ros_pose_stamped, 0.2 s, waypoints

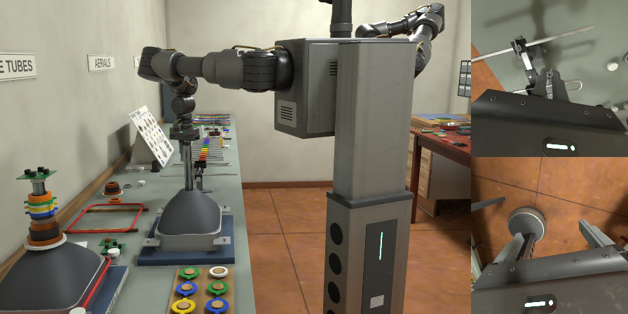R 397 -357 313, 0 -1 -100, 11 -99 1, 110. L 548 356 137, -1 0 -100, 73 69 -1, 12. Base. Camera -1027 755 516, 91 -35 -23, -36 -93 -2
right_pose: {position: {x: 0.3971, y: -0.3568, z: 0.3125}, orientation: {x: 0.998, y: 0.057, z: 0.000, w: 0.003}}
right_gripper: {position: 0.1100}
left_pose: {position: {x: 0.5484, y: 0.3561, z: 0.1369}, orientation: {x: -0.396, y: -0.918, z: 0.001, w: 0.005}}
left_gripper: {position: 0.0125}
base: {forward: 0.0000, left: 0.0000, turn_left: 0.000}

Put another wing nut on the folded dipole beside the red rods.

right_pose: {position: {x: 0.3972, y: -0.3571, z: 0.3128}, orientation: {x: 0.998, y: 0.057, z: 0.001, w: 0.003}}
left_pose: {position: {x: 0.5875, y: 0.3186, z: 0.1377}, orientation: {x: -0.314, y: -0.949, z: 0.001, w: 0.001}}
left_gripper: {position: 0.0000}
